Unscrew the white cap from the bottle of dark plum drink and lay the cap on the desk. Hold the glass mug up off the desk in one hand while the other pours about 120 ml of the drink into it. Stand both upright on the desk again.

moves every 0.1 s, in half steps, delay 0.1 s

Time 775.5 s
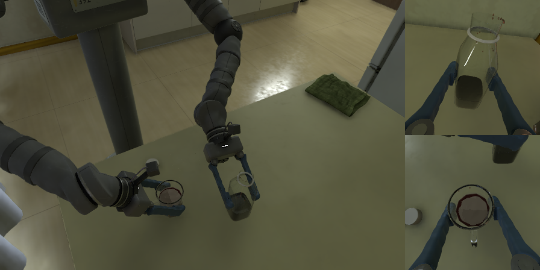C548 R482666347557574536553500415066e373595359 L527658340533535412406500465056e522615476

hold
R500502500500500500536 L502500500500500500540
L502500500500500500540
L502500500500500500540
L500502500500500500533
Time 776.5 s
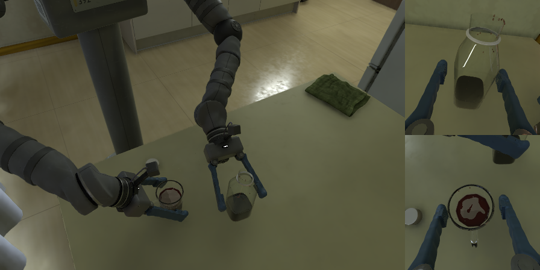C548 R482666347557574536553500415103e373595359 L528658340533534412406500465098e522615476

R496492498 L496498510
R492480494 L492496524
R484458488 L483488548
R474438484 L473480570
R468422480 L469466582
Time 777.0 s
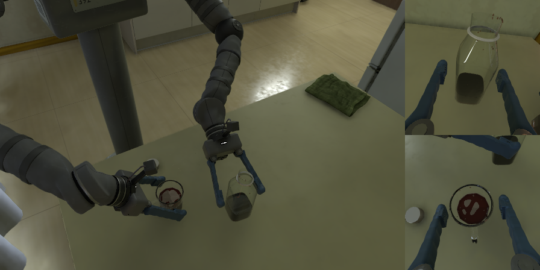C548 R480661345557574536553500415103e369592357 L526657345533535412406500465098e525616483

R468418480 L467456582
R470424480 L473450574
R472434482 L477450562
R478450486 L483458544
R486466492 L488468528
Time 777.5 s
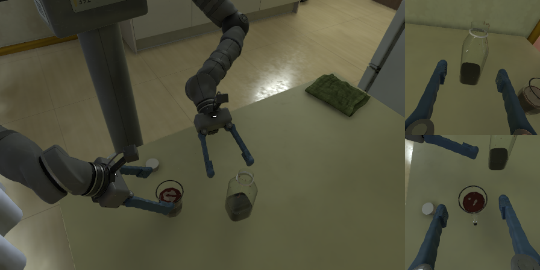C548 R473645341557574535553500415103e362584355 L520647362533535412406500465098e531615496

R494480496 L494482514
L498492506
hold
hold
hold
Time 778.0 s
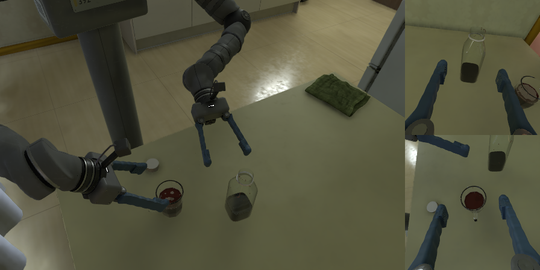C548 R472642341557574536553500415103e361582354 L518644364533534412406500465098e532615497

hold
hold
hold
hold
hold
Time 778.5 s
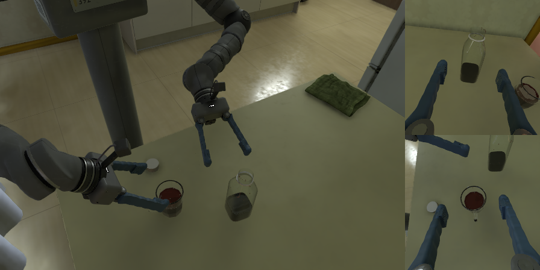C548 R472642340557574536553500415103e361582354 L518644364533534412406500465098e532615497

hold
hold
hold
hold
hold
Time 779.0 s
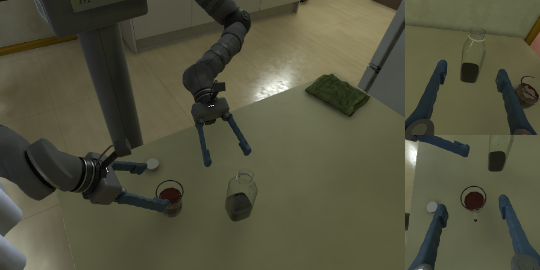C548 R472642341557574536553500415103e361582354 L518644364533534412406500465098e532615497

hold
hold
hold
hold
hold
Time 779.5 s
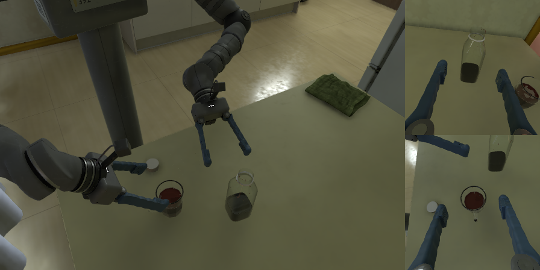C548 R472642341557574536553500415103e361582354 L518644364533534412406500465098e532615497

done
